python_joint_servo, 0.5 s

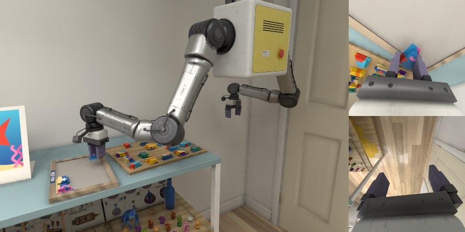R joints -8 38 -7 118 37 -101 22, 338 -356 940, 0 0 -100, 0 -100 0, 94. L joints -3 27 31 94 26 -104 83, 333 570 926, 0 -1 -100, 94 33 0, 31. Torso joints 520. Base. Camera -565 893 1287, 75 -62 -23, -64 -77 -2
right.servo_j([-0.135, 0.659, -0.121, 2.057, 0.640, -1.755, 0.386])
right.gripper.move(0.094)
left.servo_j([-0.061, 0.469, 0.534, 1.637, 0.454, -1.807, 1.456])
left.gripper.move(0.031)
torso.move(0.520)
base.move(0.000, 0.000, 0.000)

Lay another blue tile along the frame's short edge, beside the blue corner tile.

right.servo_j([-0.134, 0.659, -0.121, 2.057, 0.639, -1.757, 0.387])
left.servo_j([-0.003, 0.394, 0.898, 1.536, 0.251, -1.843, 2.032])
left.gripper.move(0.027)
